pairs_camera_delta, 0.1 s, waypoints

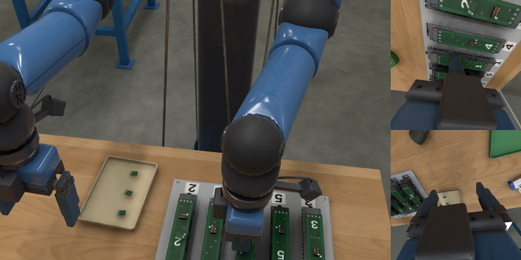R -231 117 638, 1 72 69, -98 -14 15, 94. L 73 180 686, 1 72 69, 15 -68 71, 0. Camera 1519, -1 -72 -70

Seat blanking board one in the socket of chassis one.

R: position x=+0 y=+3 z=-1 rotation rx=+0.2 ry=+0.0 rz=+0.0 | L: position x=+1 y=+3 z=+3 rotation rx=+0.9 ry=+0.2 rz=-0.1 grip=+1
